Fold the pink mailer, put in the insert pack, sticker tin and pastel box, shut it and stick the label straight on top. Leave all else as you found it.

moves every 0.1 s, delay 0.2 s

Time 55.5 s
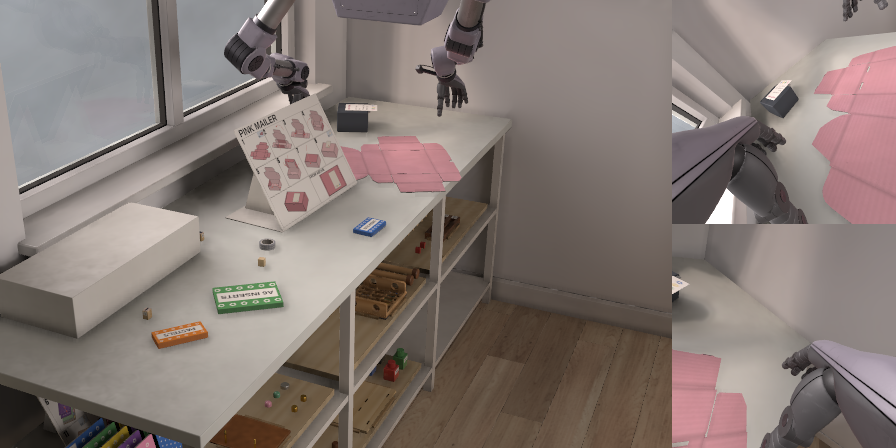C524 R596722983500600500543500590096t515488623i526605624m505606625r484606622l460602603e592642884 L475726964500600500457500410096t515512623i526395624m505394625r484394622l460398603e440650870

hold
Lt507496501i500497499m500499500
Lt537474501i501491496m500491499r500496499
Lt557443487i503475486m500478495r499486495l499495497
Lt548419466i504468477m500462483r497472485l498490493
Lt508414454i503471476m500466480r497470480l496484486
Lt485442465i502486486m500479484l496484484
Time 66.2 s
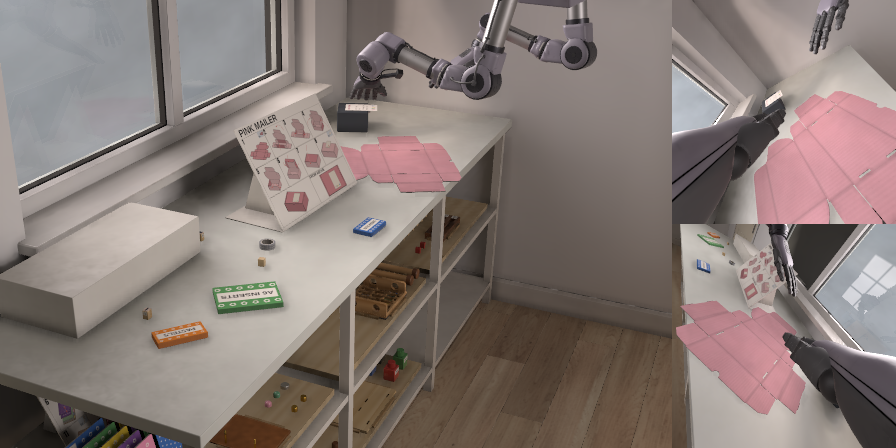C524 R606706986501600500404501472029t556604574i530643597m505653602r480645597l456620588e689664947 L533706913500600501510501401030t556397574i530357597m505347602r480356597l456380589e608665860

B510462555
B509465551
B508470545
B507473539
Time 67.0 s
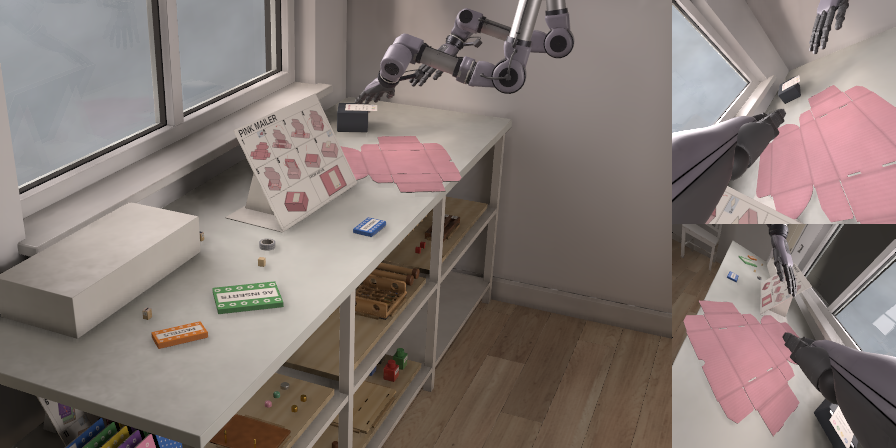C524 R591706997501600500415500447029t556604574i530643597m505653602r480645597l456620588e682664980 L540706906500600500537501407030t556397574i530357597m505347602r480356597l456380588e627665875

B501495508
hold
hold
hold
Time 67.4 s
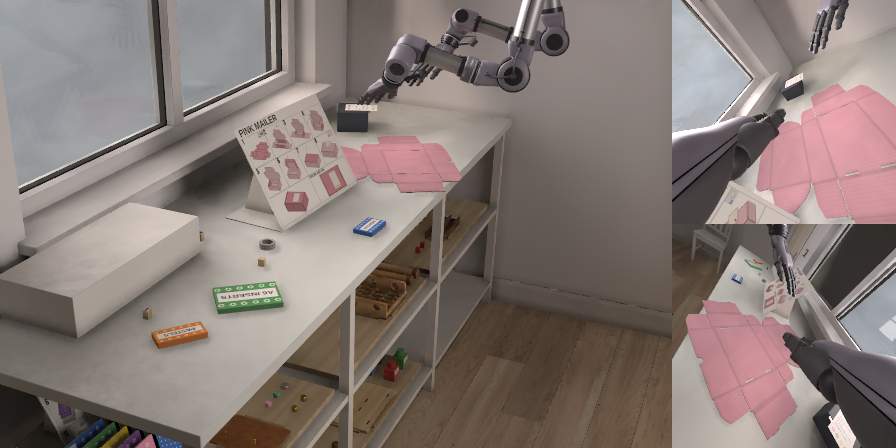C524 R589706997500600500417500444029t556604574i530643597m505653602r480645597l456620588e681664983 L541706905500600500541500409030t556397574i530357597m505347602r480356597l456380588e628665877

R500502500 L500502500
R500507500e500507500 L500507500e500507500
R500515500e500516500 L500515500e500516500
R500523500e500523500 L500523500e500523500
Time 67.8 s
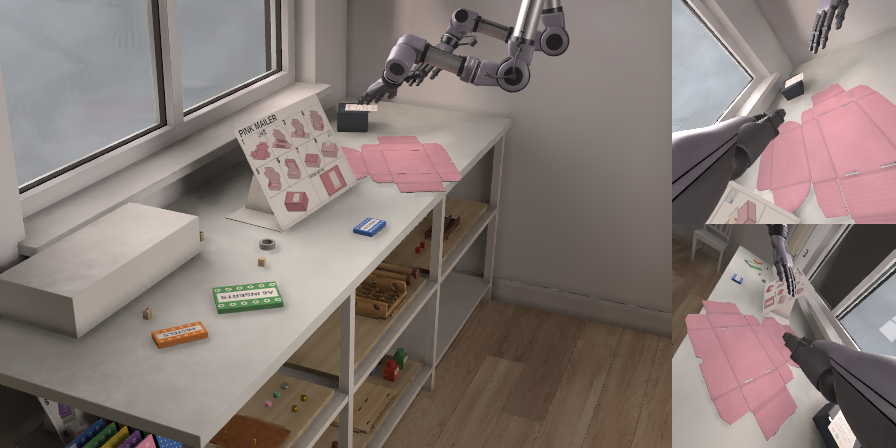C524 R589707997500600500417500444029t556604574i530643597m505653602r480645597l456620588e681665983 L541707905500600500540500409030t556397574i530357597m505347602r480356597l456380588e628666877

R500527500e500523501 L500527500e500523500
R500527500e501523501 L500527500e501523500
R500525500e501522500 L500525500e501522500
R500522500e500522500 L500522500e500522500
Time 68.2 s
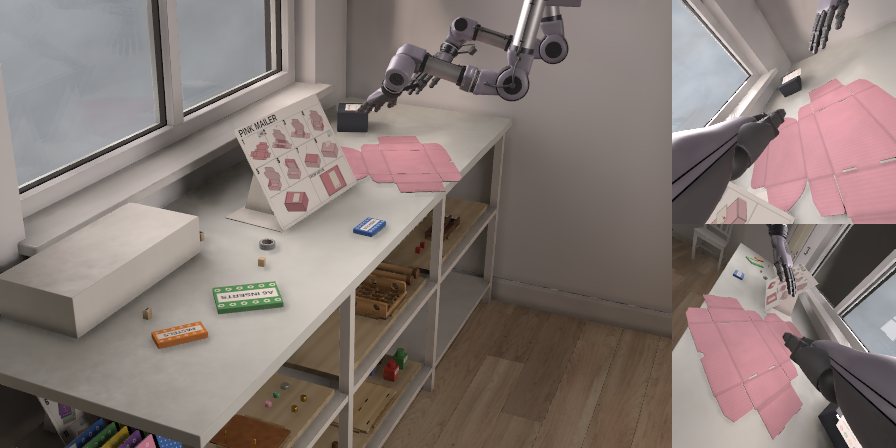C524 R589717997501600500417500444029t556604574i530643597m505653602r480645597l456620588e681674983 L541717905500600500541500409030t556397574i530357597m505347602r480356597l456380588e628675877

R500521500e500522500 L500521500e500522500
R500521500e500522500 L500521500e500522500
R500521500e500521500 L500521500e500521500
R500519500e499521500 L500519500e500521500
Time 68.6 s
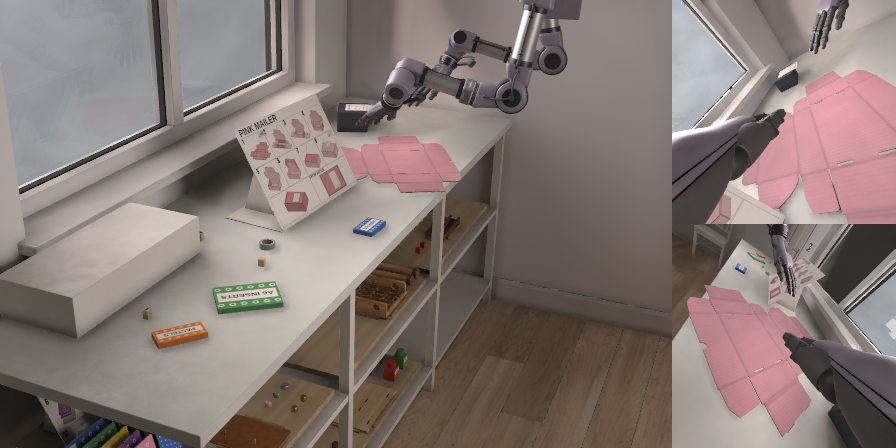C524 R589726997500600500417500444029t556604574i530643597m505653602r480645597l456620588e681683983 L541726905500600500541500409030t556397574i530357597m505347602r480356597l456380588e628684877

R500513500e499521499 L500514500l500498498e500520499
hold
Ll500500499
Ll500499499
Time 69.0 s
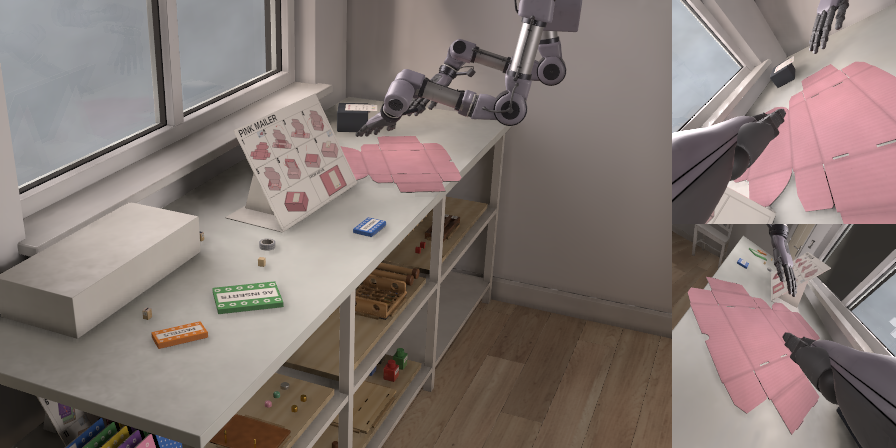C524 R589733997500600500417500444029t556604574i530643597m505653602r480645597l456620588e681691983 L541733905500600500540500409030t556397574i530357597m505347602r480356597l456379587e628692877

hold
hold
R503522500 L503521501l500499499
R507542500 L506542501
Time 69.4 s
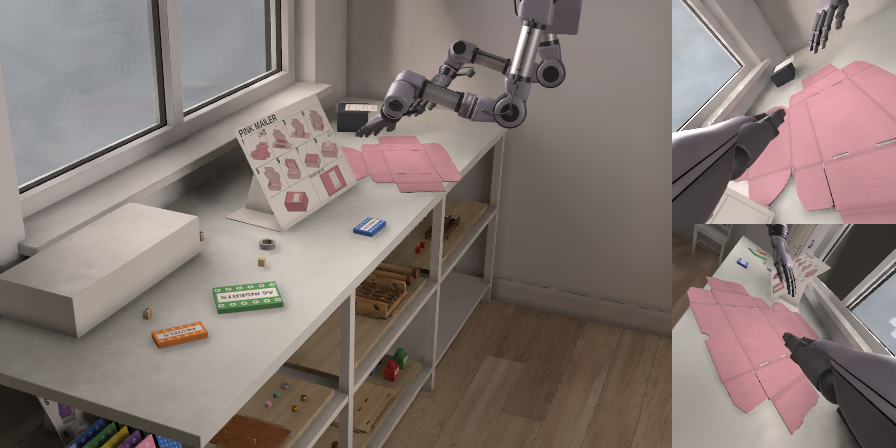C524 R589733997500600500417500444029t556604574i530643597m505653602r480645597l456620588e681691983 L541733905500600500540500409030t556397574i530357597m505347602r480356597l456377585e628692877

R509550501 L509551501
R507545501 L506545500
R503535500 L502533500
R502528500 L501527500
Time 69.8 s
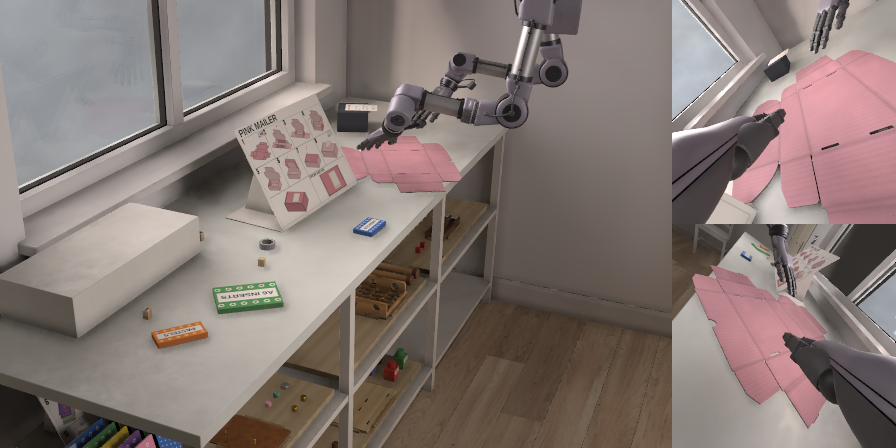C524 R592750998501600500417500444029t556604574i530643597m505653602r480645597l456620588e684691986 L544750906500600500540500409030t556397574i530357597m505347602r480356597l455377584e630692879

R500523500 L500523500500500500500
R499520500 L500521500
R499513499 L500513500
R501506500m500499501 Lm500501500
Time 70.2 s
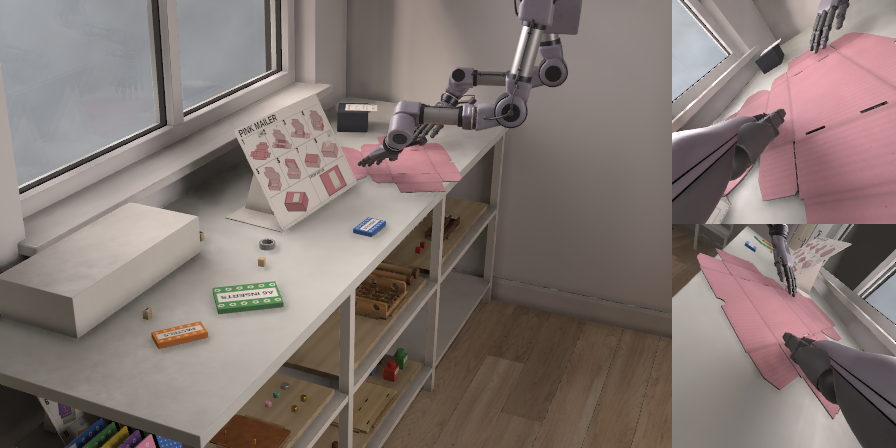C524 R592759998501600500417500444029t556604574i530643597m505653602r480645597l456620588e683691987 L544759905500600500541500409030t556397574i530357597m505347602r480356597l455377584e628692880

Rm500497503 Lm500502502
Rm500497504 Lm500503504
R501503500m500497504 L501503500m500502503
R501508500 L501508500m500503504
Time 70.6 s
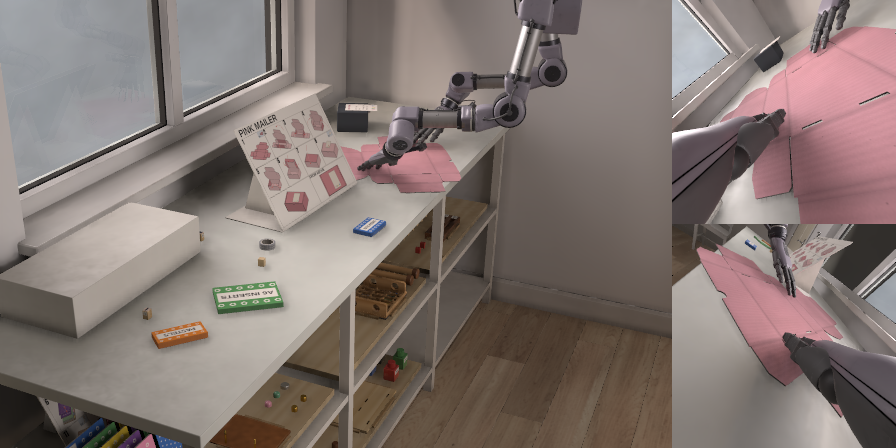C524 R592761998499600499417498444031t556604574i530643597m505656598r480645597l456620588e683691988 L544761906499600501541501409031t556397574i530357597m505344599r480356597l455377584e629692880

R502513500m500495506 L501513501m500504505r500499500
R507513503501499498500 L504513504m500505507r500499500
R514510507502498496500i500498502r500498502 L509510509m500506507r500501502
R521508511503496495500i500497503r500497503 L513508515496501497500i500503503m500509511
